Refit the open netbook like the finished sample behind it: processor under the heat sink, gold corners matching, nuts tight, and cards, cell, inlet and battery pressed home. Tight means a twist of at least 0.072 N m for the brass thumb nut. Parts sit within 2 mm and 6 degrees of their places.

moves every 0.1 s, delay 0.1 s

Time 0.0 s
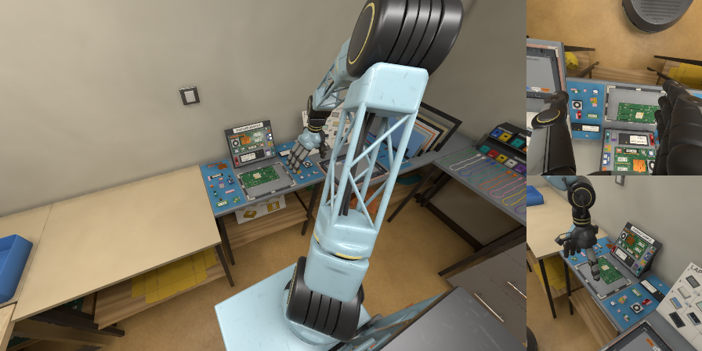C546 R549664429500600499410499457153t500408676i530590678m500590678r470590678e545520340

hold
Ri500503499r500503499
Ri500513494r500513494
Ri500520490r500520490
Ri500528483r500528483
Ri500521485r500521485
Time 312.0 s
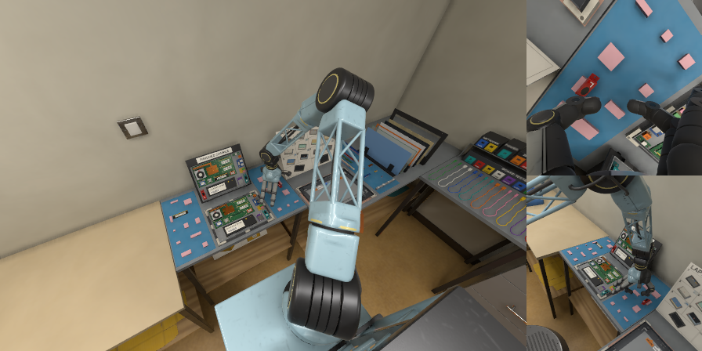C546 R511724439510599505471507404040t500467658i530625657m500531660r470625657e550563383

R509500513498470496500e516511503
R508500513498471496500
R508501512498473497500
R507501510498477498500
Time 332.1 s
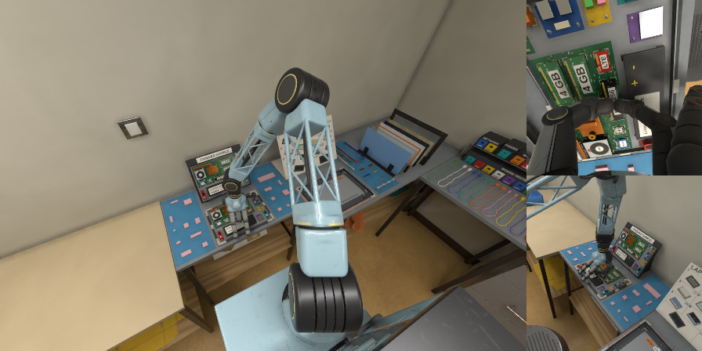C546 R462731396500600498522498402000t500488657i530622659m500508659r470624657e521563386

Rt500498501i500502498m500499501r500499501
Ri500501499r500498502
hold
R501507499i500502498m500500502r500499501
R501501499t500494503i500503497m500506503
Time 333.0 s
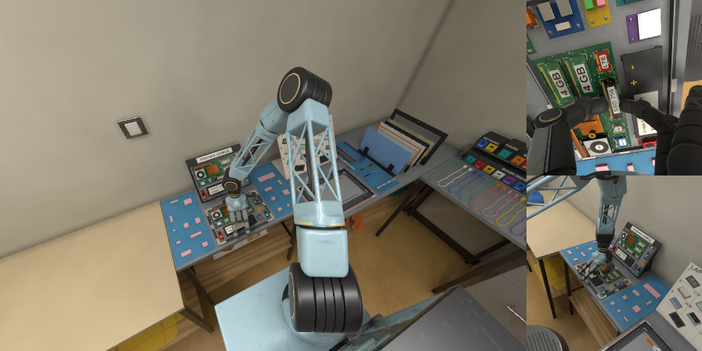C546 R462729395501600498522497402023t500476658i530623658m500522661r470622659e523562385

R500478500
R501473500500501500500
R500470500t500499500
R500469499
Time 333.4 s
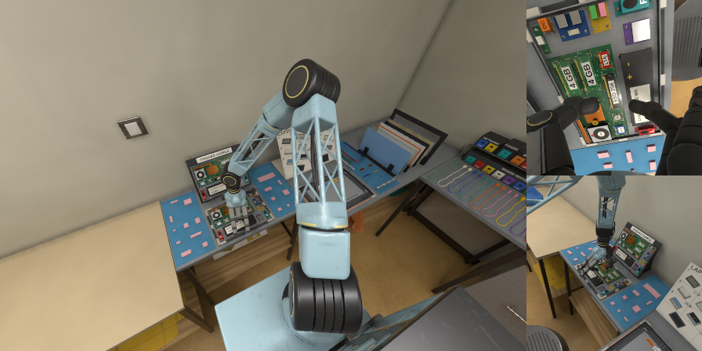C546 R462720395500600498522498402046t500464658i530625657m500533660r470622659e527556381

R500469500
R500469500
R499469500
R496468499e513485486
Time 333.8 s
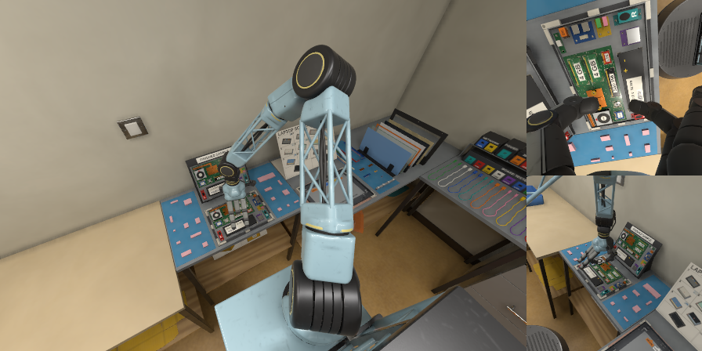C546 R462706395500600498521498402046t500464658i530625657m500533660r470622659e532547374

R492469497
R486476496500500500500
R480485494501500501500
R482493495
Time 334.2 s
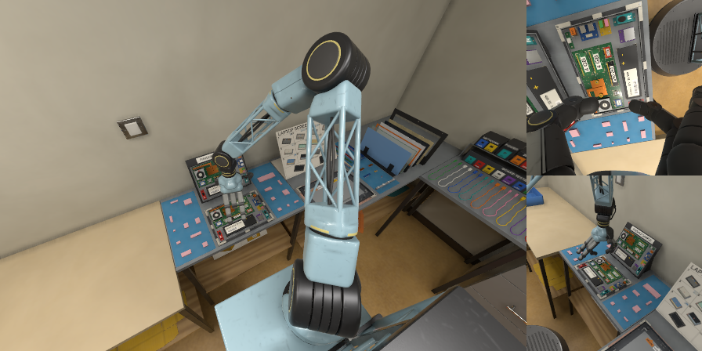C546 R459693394500600498521498402046t500464658i530625657m500533660r470622659e534541369

R487498497
R494500499500500500500
R498500499
hold
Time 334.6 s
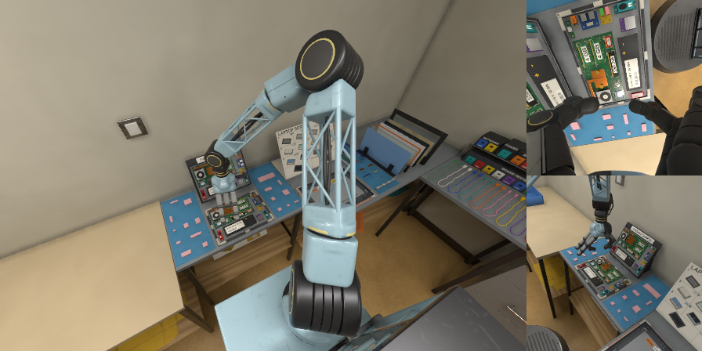C546 R453691393500600499521499402046t500464658i530625657m500533660r470622659e531540368

R500500500
hold
hold
hold
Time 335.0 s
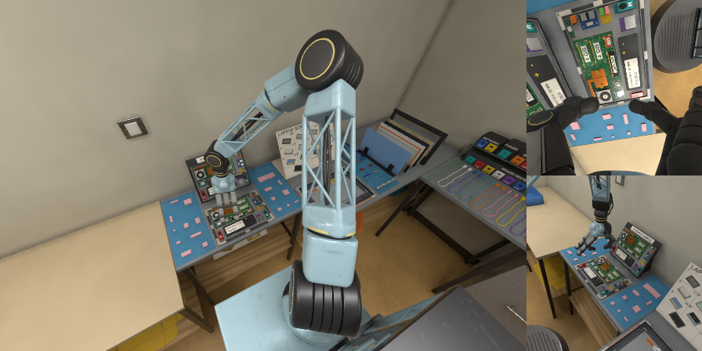C546 R453691393500600499521499402046t500464658i530625657m500533660r470622659e531540368

hold
hold
hold
hold
